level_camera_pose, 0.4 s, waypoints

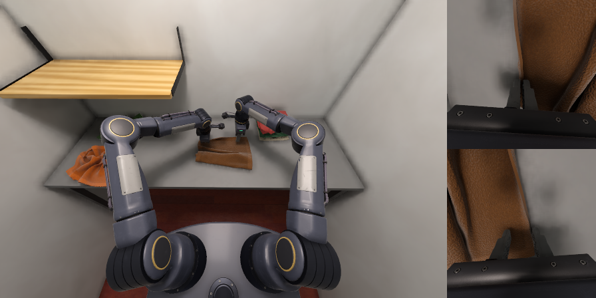R 81 636 583, -7 100 0, 1 0 100, 38. L -94 650 574, 1 96 29, -1 29 -96, 4. Base. Head 0 52. Camera 1468, 0 79 61, 100 0 0
R520659396493600500501500600038 L477663394501596529499529404004 B500500500 E500500

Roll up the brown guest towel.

R520664395493600500501500600028 L476663393501596529499529404006 E501499
